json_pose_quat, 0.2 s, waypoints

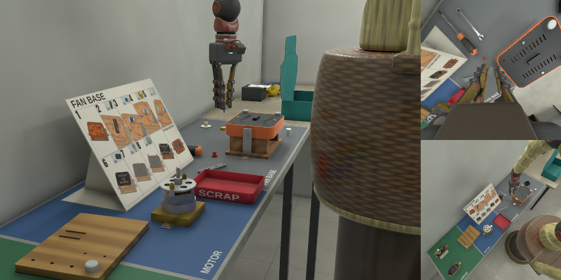R 529 -142 173, 0 1 -100, -47 -88 -2, 19. Base. Camera -88 995 414, 49 -83 -27, -86 -51 0
{"arm": {"position": [0.529, -0.142, 0.173], "rotation": [0.008, -0.971, 0.240, -0.001], "gripper": 0.019}, "base": [0.000, 0.000, 0.000]}

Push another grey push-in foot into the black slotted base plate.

{"arm": {"position": [0.521, -0.179, 0.163], "rotation": [0.003, -0.971, 0.241, -0.001], "gripper": 0.014}}
